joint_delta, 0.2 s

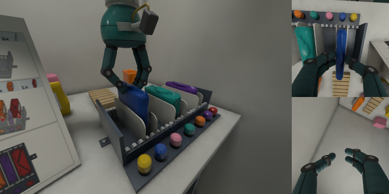R joints 167 -2 105 79 107 100 5, 541 -132 644, 73 46 -50, -66 65 -37, 23, tips 0 -21 145, 12 19 146, -12 20 147. L joints 106 41 -75 104 -86 88 -153, 429 12 130, 2 -1 -100, -53 85 -1, 17, tips 0 18 145, 12 -17 146, -12 -17 146. Torso joints 448. Base. Head -5 24. Camera 197 -8 204, 91 -8 -41, -9 -100 0

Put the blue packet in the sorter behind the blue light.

R500500500500500500500501t500500500i500500500m500500500 L486498492495484489493485t500484493i500514495m500514495 B500500500
